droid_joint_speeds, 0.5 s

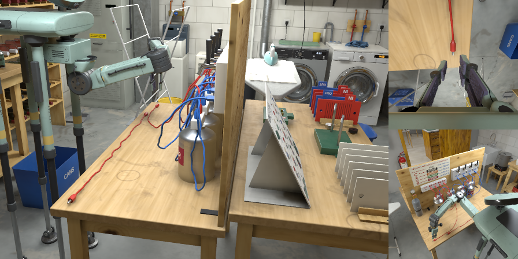R joints -1 107 -82 113 104 -83 29, 450 419 916, 1 15 -99, -100 6 0, 27. Torso joints 615. Base. Camera 1012 -1553 1458, -16 92 -36, 98 18 3

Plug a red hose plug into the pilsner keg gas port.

[0.04, -0.15, -0.26, 0.15, -0.23, 0.16, 0.05, 0.77, 0.000, 0.000, 0.000, 0.000]
